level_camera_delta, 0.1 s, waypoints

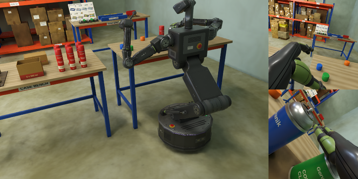R 433 564 2398, 6 87 48, -54 -38 75, 30, tips 56 104 74, 27 143 97, 4 153 102, -17 144 97, -40 124 84. L -77 378 1902, 30 57 77, 75 36 -56, 96, tips 15 12 123, 23 -106 124, 6 -106 125, -10 -40 66, -21 -39 59. Base. Camera 1472, -3 46 89, 100 6 0

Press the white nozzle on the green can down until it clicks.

R500489502500502502501t500501500i500499501m500500500r500500500l500499501 L500500503500500500500t500500500i500500500m500500500l500500500 B500500500
